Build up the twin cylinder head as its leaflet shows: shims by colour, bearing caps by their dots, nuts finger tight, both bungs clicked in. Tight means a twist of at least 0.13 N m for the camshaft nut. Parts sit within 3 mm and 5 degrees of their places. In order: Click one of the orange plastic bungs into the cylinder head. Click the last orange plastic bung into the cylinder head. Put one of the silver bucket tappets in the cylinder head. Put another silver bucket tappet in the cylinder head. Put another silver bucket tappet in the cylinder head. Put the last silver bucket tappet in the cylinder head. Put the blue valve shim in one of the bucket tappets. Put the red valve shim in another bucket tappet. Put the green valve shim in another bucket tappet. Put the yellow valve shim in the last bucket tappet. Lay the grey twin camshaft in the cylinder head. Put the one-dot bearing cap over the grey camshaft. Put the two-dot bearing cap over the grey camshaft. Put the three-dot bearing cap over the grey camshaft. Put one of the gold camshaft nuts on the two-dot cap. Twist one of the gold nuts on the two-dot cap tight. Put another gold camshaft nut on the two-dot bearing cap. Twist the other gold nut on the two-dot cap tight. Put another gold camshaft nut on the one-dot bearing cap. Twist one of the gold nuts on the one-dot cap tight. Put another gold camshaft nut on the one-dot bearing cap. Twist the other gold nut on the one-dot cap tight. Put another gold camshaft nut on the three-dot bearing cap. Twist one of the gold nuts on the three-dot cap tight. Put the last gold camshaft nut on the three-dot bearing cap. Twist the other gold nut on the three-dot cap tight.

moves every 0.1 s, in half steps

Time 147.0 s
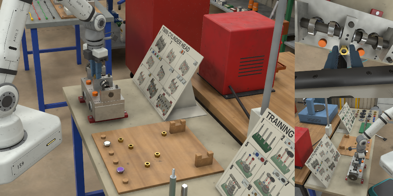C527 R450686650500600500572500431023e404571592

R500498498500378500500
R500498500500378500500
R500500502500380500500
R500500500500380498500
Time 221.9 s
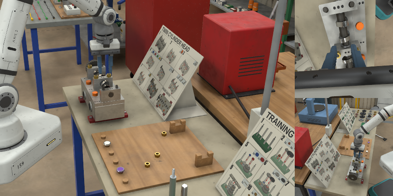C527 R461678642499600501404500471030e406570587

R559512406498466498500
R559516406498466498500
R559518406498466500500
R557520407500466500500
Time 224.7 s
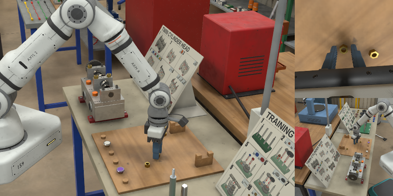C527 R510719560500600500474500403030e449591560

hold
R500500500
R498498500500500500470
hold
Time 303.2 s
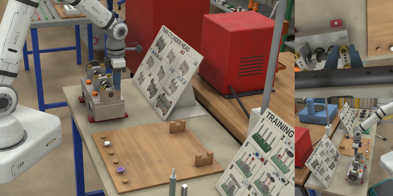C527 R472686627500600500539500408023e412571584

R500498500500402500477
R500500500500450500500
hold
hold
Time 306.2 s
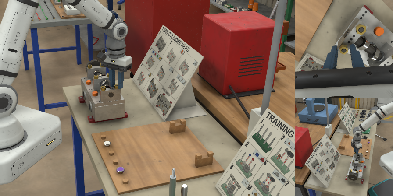C527 R472686628500600500412500548027e412571584

hold
R496476500500494500500
R488448501500482500540
R470424502500452500540
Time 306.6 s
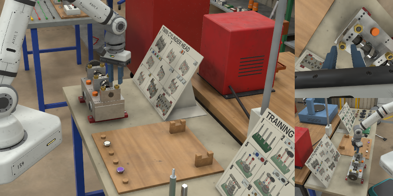C527 R470679628500600500408500540034e409570582

R450416502500422500540
R438418503500404500540
R434426504500400500533
R434432506500398500500
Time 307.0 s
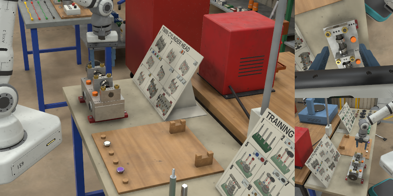C527 R457663629501600500404501473070e396565574

R432436506500398502500
R428440505498398502500
R424444505498398500500
R418446506500400500500
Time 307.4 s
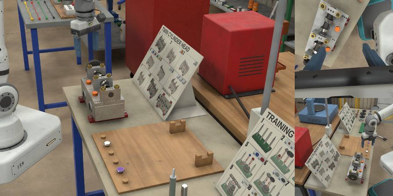C527 R442650630501600500447500415080e384563565

R414450506500406502500
R426466505500426502500
R444484505500450500500
R468494504500474500500
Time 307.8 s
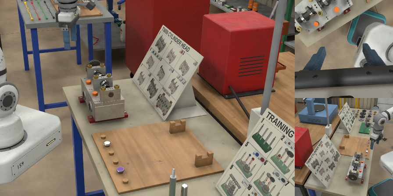C527 R428644631501600500492500400080e377562557

hold
hold
hold
hold
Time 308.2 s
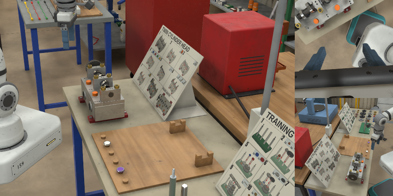C527 R428644631501600500493500400080e377562556

hold
hold
hold
hold
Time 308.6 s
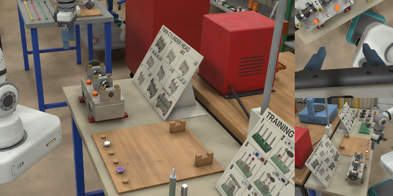C527 R428644631500600500493500400080e377562556

hold
hold
hold
hold
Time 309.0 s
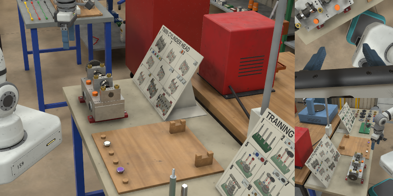C527 R428644631500600500493500400080e377562556

done
